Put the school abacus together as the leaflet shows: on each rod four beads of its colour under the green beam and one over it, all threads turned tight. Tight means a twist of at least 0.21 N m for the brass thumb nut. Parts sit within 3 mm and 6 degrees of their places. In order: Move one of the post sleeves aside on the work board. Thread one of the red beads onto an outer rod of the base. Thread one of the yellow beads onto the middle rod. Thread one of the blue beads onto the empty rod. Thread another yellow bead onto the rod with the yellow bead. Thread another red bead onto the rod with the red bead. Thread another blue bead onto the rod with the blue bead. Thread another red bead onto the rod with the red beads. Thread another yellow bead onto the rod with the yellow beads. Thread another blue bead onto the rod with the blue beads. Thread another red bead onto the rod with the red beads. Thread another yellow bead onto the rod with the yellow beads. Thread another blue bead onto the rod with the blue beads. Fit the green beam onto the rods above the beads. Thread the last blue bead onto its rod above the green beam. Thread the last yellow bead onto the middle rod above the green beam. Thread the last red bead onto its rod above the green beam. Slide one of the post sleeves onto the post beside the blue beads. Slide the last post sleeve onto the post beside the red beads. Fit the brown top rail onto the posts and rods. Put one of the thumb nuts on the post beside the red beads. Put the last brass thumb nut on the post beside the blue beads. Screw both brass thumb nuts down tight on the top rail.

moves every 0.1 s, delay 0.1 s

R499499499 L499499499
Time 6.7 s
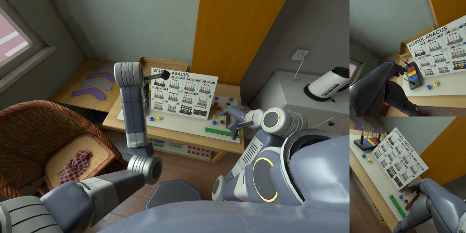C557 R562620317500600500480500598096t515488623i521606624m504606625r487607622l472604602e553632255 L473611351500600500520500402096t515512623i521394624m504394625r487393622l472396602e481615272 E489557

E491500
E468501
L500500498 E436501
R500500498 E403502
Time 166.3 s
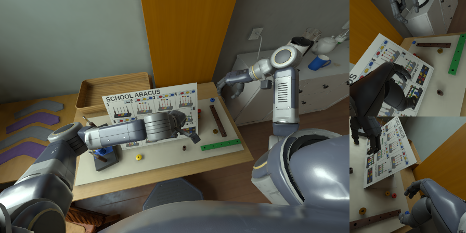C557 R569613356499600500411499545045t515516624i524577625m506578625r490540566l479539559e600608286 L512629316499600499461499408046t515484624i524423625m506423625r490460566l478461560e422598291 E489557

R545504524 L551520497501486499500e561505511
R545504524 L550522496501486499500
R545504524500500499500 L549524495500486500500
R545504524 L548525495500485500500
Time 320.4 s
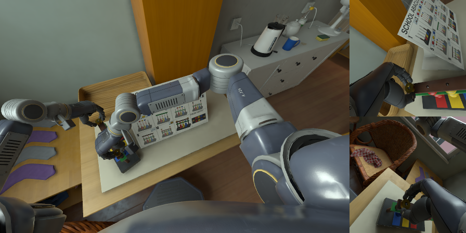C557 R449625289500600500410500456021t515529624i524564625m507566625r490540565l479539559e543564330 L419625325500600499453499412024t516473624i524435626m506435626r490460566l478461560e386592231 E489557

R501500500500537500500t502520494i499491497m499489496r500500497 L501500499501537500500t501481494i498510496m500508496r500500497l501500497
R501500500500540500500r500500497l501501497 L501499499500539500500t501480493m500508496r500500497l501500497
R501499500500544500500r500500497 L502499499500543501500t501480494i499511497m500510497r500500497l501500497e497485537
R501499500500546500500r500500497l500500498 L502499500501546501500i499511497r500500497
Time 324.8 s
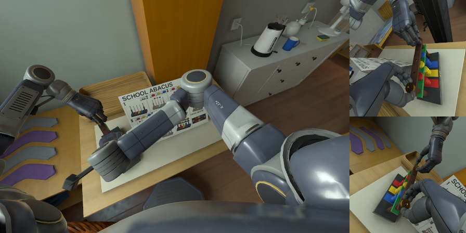C557 R449625289500600500437500578019t515530624i524563625m506565625r490540559l479539554e524572322 L419625325500600500404500527019t516471624i523436625m506437625r490460559l479461554e386580261 E489557

hold
Rt502517495r499501499l500501499
Rt502520494i498490497m500491497 L502499499500500500500t499480493m500508497r499499499l500499499
Rt502522493i498489496m500490496r499501499l500501499
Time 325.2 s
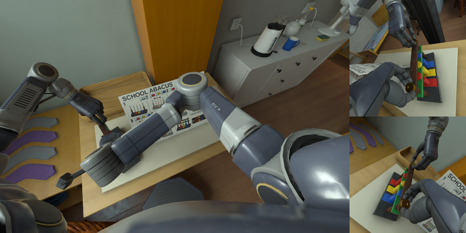C557 R449625289500600500447500585019t515530624i524563625m506565625r490541557l478541551e520573320 L419625325500600500407500538019t517471624i523436625m505437625r491460557l479460552e387579264 E489557

Rr500502499
R502499500500498500500t501513496i499494498m500494498r500501500 L502499499500498500500t499488496i499505498m500505498
R502498500500494500500t500502500i500499500m500499500r500499500 L503498499500494501500t500498500i500501500m500501500
R503498500501487500500t500499500i500501500m500501500l500499501e511493507 L503498500500487501500t500501500i500499500m500499500e496501490
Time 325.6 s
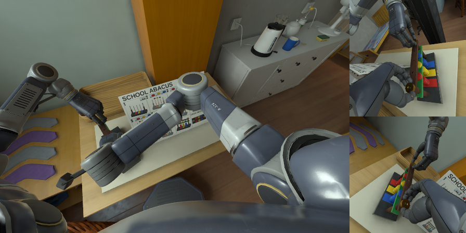C557 R449625289500600500446500584020t515529624i524563625m507565625r490543556l478542551e521573320 L419625325500600500407500536020t516471624i523436625m505437625r490459557l478459551e387579264 E489557

R502498500500477500500t500498500i500503500m500503500r500499500 L502498500501478500500t500502500i500497500m500497500
R502499500500466500500t499497500i500504500m500504500 L501498499501467500500t500502500i500496500m500496500
R502499499500456500500t499495500i500506500m500506500r500500502l501500501e540490517 L501499498500457500500t500504500i500495500m500494500r500500502l500501501e494513460
R502499498500452500500m500503500r500499504l501500503 L501499498500453500500l501502503
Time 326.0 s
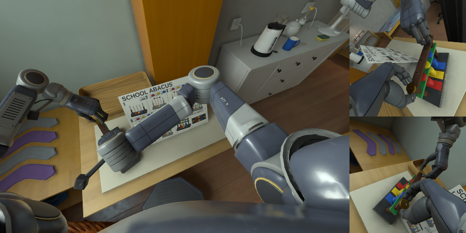C557 R449625289501600500417500556027t516526625i524567626m507569625r490541556l478541552e529571325 L419625325500600500400500496027t516475624i523433625m505433625r490459557l478459551e385582255 E489557

R502499498500455500500r500499507l501499503e532480511 L501499499500456500500i500497500m501497500r500501506l501502505
R501500498499458500500l501499506 L501499499500460500500t499501500r500501504
R501499500499461501500r500500504e515486504 L501500499500462500500e501505472
R501498500499464501500r500500502l500499504 L501500499500464500500r500500502l500500502
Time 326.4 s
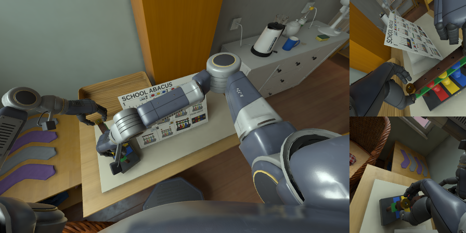C557 R449625289502600501400502494034t515522625i524571626m507571625r490540563l479540557e541564330 L419625325499600500423499437034t515478624i524429625m506429625r490460562l479461556e384588239 E489557

R501498500499465501500r500500502 L501499499500466500500r500500502
R500499499499466501500 L501499499500467500500r500500502l500500502e509517489
R500499499500467501500 L501499499500468500500r500500502l500500502
R501499498500476501500 L501499500500476500500r500500502
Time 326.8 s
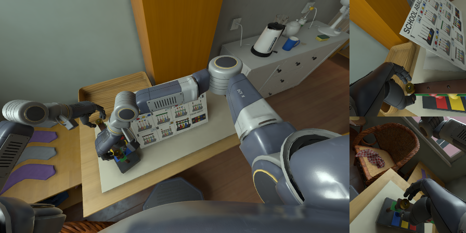C557 R449625289500600500416501446034t515522625i524571626m507571625r490540566l478539559e543566330 L419625325500600500464500407034t515478624i524429625m506429625r490460564l478461558e385591230 E489557

L501499499500489500500
R501499499500498500500
hold
Lt500499500
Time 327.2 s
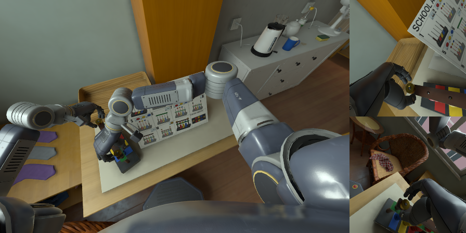C557 R449625289500600500425500433034t515522625i524571626m507571625r490540566l478539560e541569329 L419625325500600500479500402034t515478624i524429625m506429625r490460566l478461559e387594229 E489557

L501500500t500490500i500508500m500508500
L501501500t500495499i500501500m500501500
L501501499t501484496i499507499m500507498r500499498l501500498
Lt500501500i500505500m500504500r500500501l501500500
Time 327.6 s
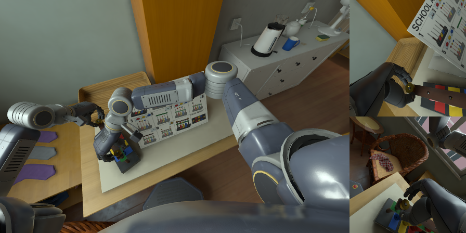C557 R449625289500600500425500434034t515522625i524571626m507571625r490540566l478539560e541569329 L419625325500600500479500402025t515473624i524433625m506433625r490460566l478461559e387594230 E489557

L501499500500507500500i500504501m500503501r500500501
R502500500 L501499500500517500500t500495499i500501500m500501500r500500501
L501500499500523500500t502479493i499506497m499506496r500500498l500499498
L501500499501525500500t503467487i498512495m499512494r500500497l500500497
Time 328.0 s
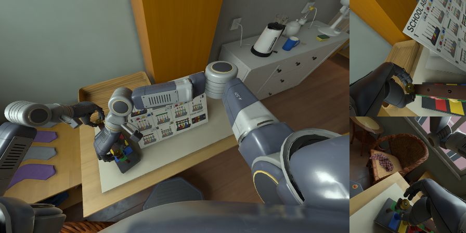C557 R449625289500600500425500434034t515522625i524571626m507571625r490540566l478539560e541569329 L419625325500600499467499406023t515474624i523436626m506435625r490460566l479461559e386593230 E489557

L501499500501519500500t503466485i498514495m499514494r500500497
Lt502466486i498516495m500515494r500500497l501500498
L502498501500502500500t502467486r500500497l501499498
Lr500500497l501499498
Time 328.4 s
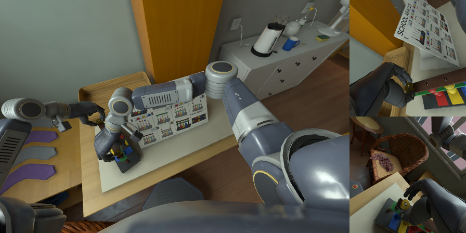C557 R449625289500600500425500434034t515522625i524571626m507571625r490540566l478539560e541569329 L419626325500600500444500417019t517470624i523436625m506436624r490460563l479461556e386592232 E489557

Lt501467486i498515495m499514494r500500497l500500498
L501499500500506500500t501468486i498514495l500500498
L501499500500516500500t501469487i498513495m499513494r500499497l500500498
L501499500500523500500t501470488m500513495l500499498
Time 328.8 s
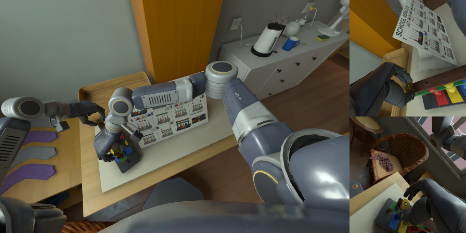C557 R449625289500600500425500434034t515522625i524571626m507571625r490540566l478539560e541569329 L419626325500600500440500420019t516470624i523437625m506436624r490460559l479460553e386592233 E489557

L502499500501525500500t501471488e496492518
L502499501501519500500m500512495r499499499l500499499
R501499499 Li498512496l500499499
L502498500500502500500
